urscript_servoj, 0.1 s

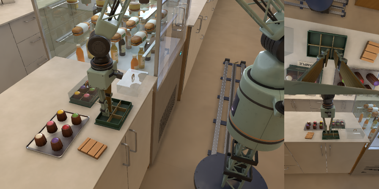R joints -26 46 107 0 27 23, 711 329 48, 0 0 -100, -4 100 0, 21. Torso joints 269. Base. Camera 282 1014 748, 27 -74 -61, -94 -35 1
servoj([-0.4491, 0.8053, 1.8624, 0.0075, 0.4697, 0.4052])
rq_move(225)
set_torso([0.269])
set_base([0.000, 0.000, 0.0000])

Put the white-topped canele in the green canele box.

servoj([-0.4563, 0.7772, 1.8358, 0.0066, 0.5248, 0.4437])
rq_move(179)
set_base([0.000, 0.000, -0.0001])
